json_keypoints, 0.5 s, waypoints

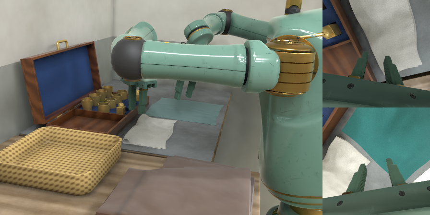R 443 -116 88, 20 -9 -98, -45 -89 -1, 42. L 527 62 75, 2 1 -100, -92 40 -2, 34. Base. Camera 64 1033 411, 35 -89 -29, -92 -38 5
{"right": {"points": [418.9, -105.5, 204.7, 456.6, -88.2, 87.9, 428.8, -143.5, 87.2]}, "left": {"points": [524.6, 61.7, 195.2, 502.8, 73.1, 74.7, 552.0, 51.6, 75.8]}, "base": [0.0, 0.0, 0.000]}

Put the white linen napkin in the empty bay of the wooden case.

{"right": {"points": [379.9, -49.5, 190.2, 420.5, -22.0, 76.3, 411.8, -83.2, 75.3]}, "left": {"points": [518.1, 52.2, 186.1, 510.3, 77.6, 65.7, 543.5, 31.8, 67.2]}, "base": [0.1, 0.1, 0.000]}
